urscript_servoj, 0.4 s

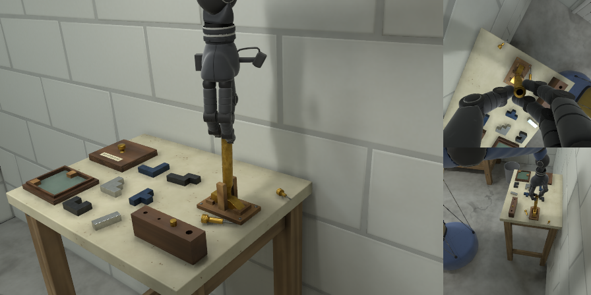R joints 111 17 -121 86 -66 22 -42, 862 -55 188, 0 1 -100, -94 -35 0, 3, tips 0 -16 175, 15 19 178, -15 1 174. Torso joints 680. Camera 188 -531 509, 74 54 -40, 56 -83 -7
servoj([1.9452, 0.2957, -2.1203, 1.5021, -1.1493, 0.3855, -0.7397])
rq_move(250)
set_thumb([0.000, -0.016, 0.175])
set_index([0.015, 0.019, 0.178])
set_middle([-0.015, 0.001, 0.174])
set_torso([0.680])

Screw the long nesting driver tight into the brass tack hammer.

servoj([1.8746, 0.3310, -1.9966, 1.4898, -1.2619, 0.3045, 0.0248])
rq_move(255)
set_thumb([0.000, -0.002, 0.169])
set_index([0.015, 0.001, 0.171])
set_middle([-0.015, 0.001, 0.175])
